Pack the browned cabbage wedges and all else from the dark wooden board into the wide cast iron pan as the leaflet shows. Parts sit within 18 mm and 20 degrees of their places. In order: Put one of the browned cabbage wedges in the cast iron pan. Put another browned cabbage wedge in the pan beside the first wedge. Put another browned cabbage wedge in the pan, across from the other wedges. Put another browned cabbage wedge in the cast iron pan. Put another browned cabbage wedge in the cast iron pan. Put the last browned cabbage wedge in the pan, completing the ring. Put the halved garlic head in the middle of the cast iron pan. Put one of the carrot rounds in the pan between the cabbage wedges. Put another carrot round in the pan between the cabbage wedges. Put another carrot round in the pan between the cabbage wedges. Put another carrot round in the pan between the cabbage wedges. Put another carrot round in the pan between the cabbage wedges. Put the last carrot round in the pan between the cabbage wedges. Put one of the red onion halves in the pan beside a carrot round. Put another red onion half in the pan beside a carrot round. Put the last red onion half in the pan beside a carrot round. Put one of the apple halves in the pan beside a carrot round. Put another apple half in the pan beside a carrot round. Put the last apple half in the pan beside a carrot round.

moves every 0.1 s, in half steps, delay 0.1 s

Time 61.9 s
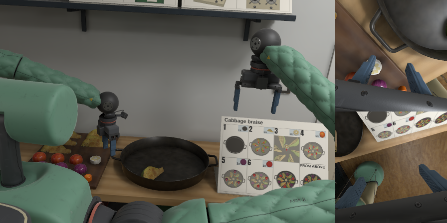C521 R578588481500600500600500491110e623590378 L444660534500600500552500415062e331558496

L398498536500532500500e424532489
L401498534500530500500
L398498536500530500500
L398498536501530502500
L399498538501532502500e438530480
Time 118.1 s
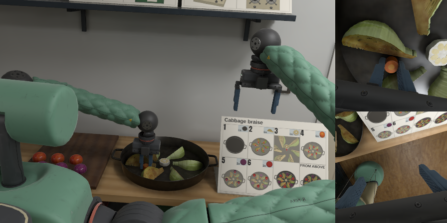C521 R578588481500600500600500491110e623590378 L488678531500600500600500492026e368587515

L497498499
L497492499
L497476497
L494456496
L483434492
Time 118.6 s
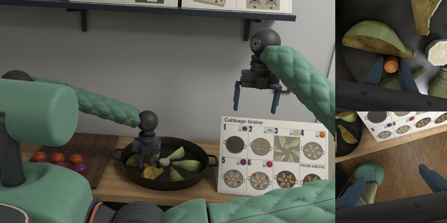C521 R578588481500600500600500491110e623590378 L488676531500600500600500492031e366585514

L467422485500502500500
L438438471499510498500
L413466463500518500500e423484487
L402488459500524500500e419494487
L401494457500526500500e414500485
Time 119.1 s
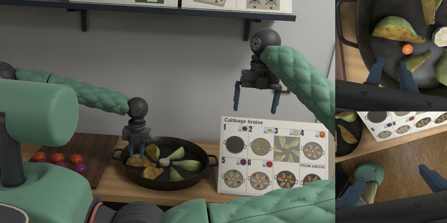C521 R577588481500600500600500491110e623590378 L473662525500600500599500483031e348578510

L400500456500528500500
L400500456498528501500
L398498455498528501500
L400498456500528500500
L400500456501528502500e412512468
